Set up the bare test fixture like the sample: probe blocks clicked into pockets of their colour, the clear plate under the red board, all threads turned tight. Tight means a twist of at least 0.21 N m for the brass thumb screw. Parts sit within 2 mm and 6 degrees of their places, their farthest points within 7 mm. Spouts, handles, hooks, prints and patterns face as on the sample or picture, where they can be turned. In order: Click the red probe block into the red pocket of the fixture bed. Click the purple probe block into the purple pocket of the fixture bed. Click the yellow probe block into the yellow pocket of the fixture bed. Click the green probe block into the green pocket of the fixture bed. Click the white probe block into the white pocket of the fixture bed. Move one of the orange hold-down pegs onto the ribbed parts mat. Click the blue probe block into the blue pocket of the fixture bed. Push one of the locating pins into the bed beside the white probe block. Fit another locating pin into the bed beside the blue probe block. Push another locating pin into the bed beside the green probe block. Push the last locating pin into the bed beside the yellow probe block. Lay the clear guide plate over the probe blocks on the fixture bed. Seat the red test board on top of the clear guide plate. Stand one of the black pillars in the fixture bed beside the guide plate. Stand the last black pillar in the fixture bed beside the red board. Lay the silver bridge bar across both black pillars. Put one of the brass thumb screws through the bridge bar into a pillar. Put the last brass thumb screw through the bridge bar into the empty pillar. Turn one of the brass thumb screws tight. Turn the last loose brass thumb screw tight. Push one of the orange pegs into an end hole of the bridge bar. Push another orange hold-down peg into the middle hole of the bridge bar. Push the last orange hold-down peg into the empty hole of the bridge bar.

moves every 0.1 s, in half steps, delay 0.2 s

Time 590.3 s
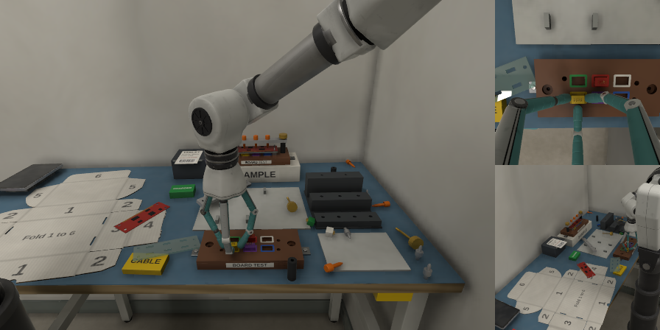C524 R489601369502600505585501447019t500480699i517511700m493505696e545475323

Ri506502501m494503502
R498492499
R498484499i506503501
R498476501t500505500i498500501m503498501
R498472501498500501500
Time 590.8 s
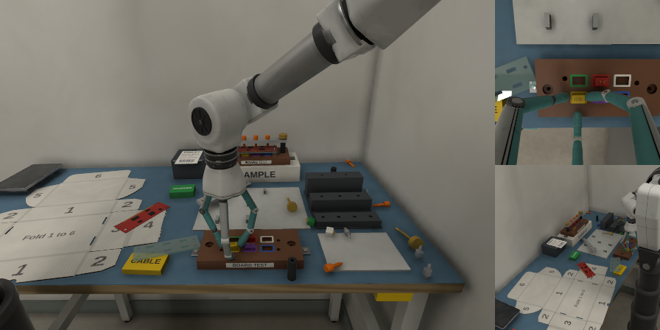C524 R489600369502600505585501448032t500478699i521511699m482511699e545475323

R499474502496500501500t500505500m504498500
R500484506494500502500t500505500i495498500m505497500
R500492508494500502500t500505500i495497500m505497500
R500498508494500502500t500505500m505497500
R500504506494500502500t500505500i496497500m505497500
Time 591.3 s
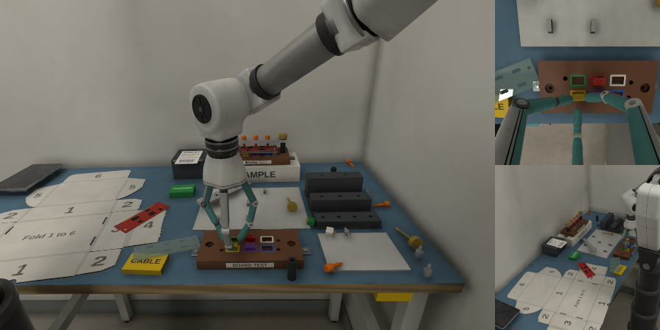C524 R489596369501600503585501447020t500485699i516510700m487507700e545474320

R499512504t500505500i495497500m505497500
R499518502t500505500m505497500
R498522501498500501500t500505500i495498500m505497500
R498524499t500504500i495498500e499502517
R499526496t500501500i498499499m503498499
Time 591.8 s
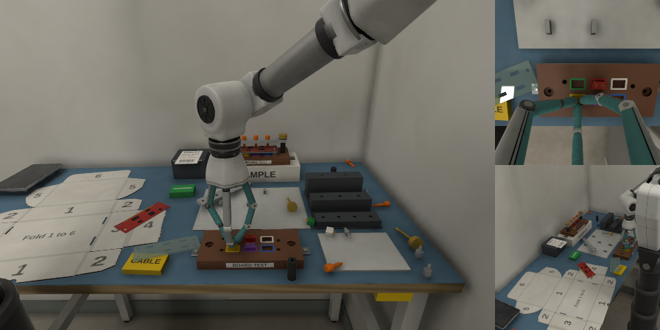C524 R489598371500600500585500448004t500493699i510505700m494504700e545475323

R501528496t500503499i493495497m508494497
Rt500505498i491494496m510493496
R501524496
R501518496
R503506495t500502500i494496498m508493498
